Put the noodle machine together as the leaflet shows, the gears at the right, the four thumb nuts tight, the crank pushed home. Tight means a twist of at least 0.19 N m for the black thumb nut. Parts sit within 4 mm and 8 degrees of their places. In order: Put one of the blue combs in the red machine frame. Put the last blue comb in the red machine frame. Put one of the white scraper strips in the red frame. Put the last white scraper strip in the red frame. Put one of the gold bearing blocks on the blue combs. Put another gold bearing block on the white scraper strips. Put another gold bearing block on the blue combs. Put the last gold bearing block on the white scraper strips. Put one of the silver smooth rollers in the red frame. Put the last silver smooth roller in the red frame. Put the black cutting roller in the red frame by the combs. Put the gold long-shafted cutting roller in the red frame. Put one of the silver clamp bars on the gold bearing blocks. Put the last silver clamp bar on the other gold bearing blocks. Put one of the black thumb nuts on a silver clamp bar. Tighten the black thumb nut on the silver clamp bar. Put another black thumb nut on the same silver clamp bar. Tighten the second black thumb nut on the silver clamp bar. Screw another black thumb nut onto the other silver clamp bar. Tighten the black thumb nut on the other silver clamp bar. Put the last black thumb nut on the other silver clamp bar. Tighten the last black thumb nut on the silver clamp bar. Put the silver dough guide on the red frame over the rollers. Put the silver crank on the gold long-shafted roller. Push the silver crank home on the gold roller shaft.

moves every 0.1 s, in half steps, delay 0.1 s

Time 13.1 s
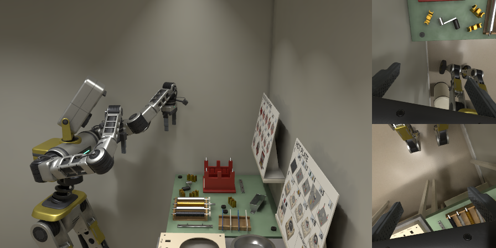C517 R418665664501600500530500595110e413643599 L475656749500600500470500404110e438633696

hold
L497488502502500499500
L493472504508498498500e484474496
L490456506512498497500e473458493
L488446507514496496500e474460495
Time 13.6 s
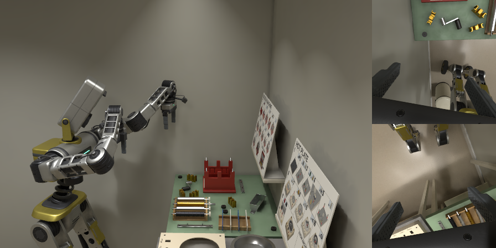C517 R418665664501600500530500595110e413643599 L474652750501600504471504404110e437631696

L485442509516496495500e478470495
L481438511519494496500e481476495
L478430511521494496500
L475426508520492495500
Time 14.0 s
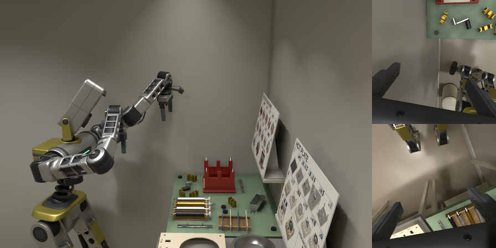C517 R418665664501600500530500595110e413643599 L471638752504598517475517405110e432623695

L470424509520490495500
L467422511521488496500
L461420512523486495500
L455420511525486494500
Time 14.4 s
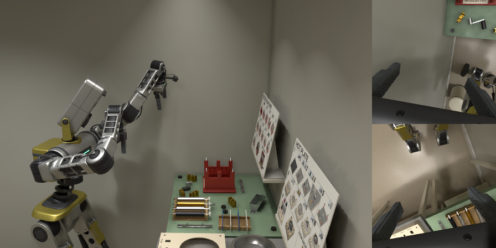C517 R418665664501600500530500595110e413643599 L464621754506594533484534407110e428619695

L450418507525484494500
L448418506525480494500
L441420507525478494500e479476504
L436420506525476494500
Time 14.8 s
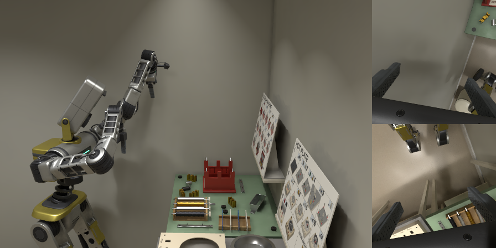C517 R418665664501600500530500595110e413643599 L452602756504586551498551414110e425615695

L430420505525474494500
L428424504525474494500
L424428502523472495500
L418430500522470494500
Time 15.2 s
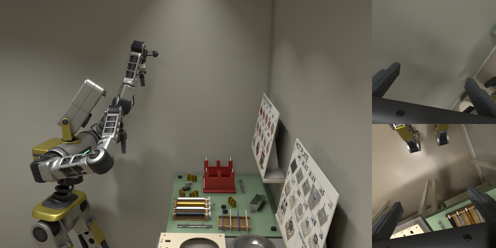C517 R418665664501600500530500595110e413643599 L436585757496575567517566427110e420610697

L415434498524468493500
L412438497524468493500
L411442496522466494500
L410444494521466492500
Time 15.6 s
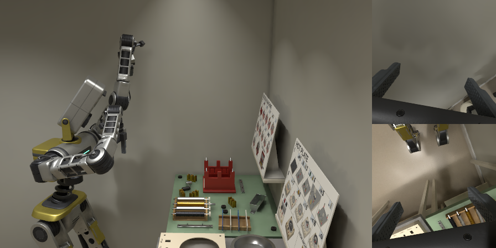C517 R418665664501600500530500595110e413643599 L417570757483563576537576446110e417606699

L409448492521466492500
L407452493519466493500
L410458491519466493500
L412462490519466493500
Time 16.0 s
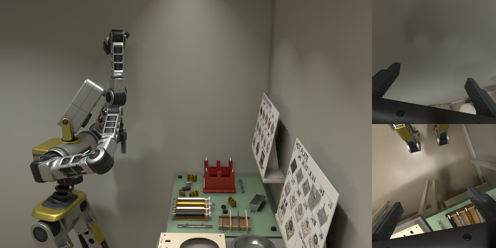C517 R418665664501600500530500595110e413643599 L397559755466553578553579470110e413602702

L416466488516468492500
L418468489515470493500
L424472490515472493500
L431478490513474494500
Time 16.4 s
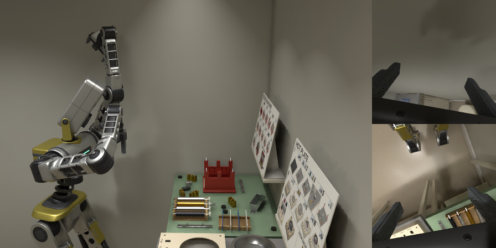C517 R418665664501600500530500595110e413643599 L378552753450545574562578494110e409599705

L438480491511476495500
L446484493510478494500
L464490494507486496500
L486496497
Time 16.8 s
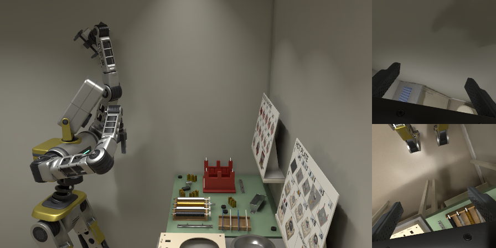C517 R418665664501600500530500595110e413643599 L365548751440542568566575511110e406596709

L499498498
hold
hold
hold
Le509500511
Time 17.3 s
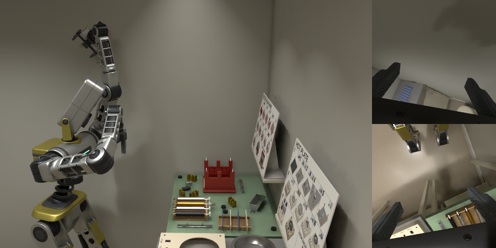C517 R418665664501600500530500595110e413643599 L364547751440542568565575512110e406596709

hold
hold
L500500500
hold
hold
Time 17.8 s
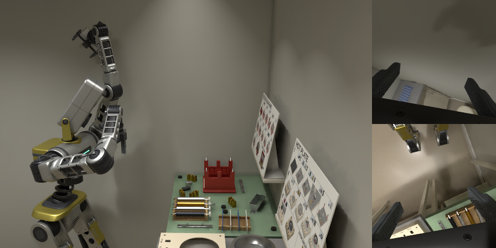C517 R418665664501600500530500595110e413643599 L364547751440542568565575512110e407596710

hold
B503500506
B508500518
L503500501500498500500 B515500533
B521501545
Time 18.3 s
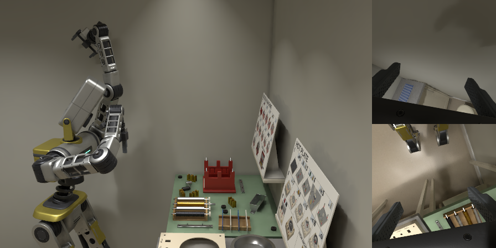C517 R421665665501600500527500596110e417643600 L363547750437542566565575514110e407596711

B526502555
R501500502 B529502563
B532502569
L498500501 B533502572
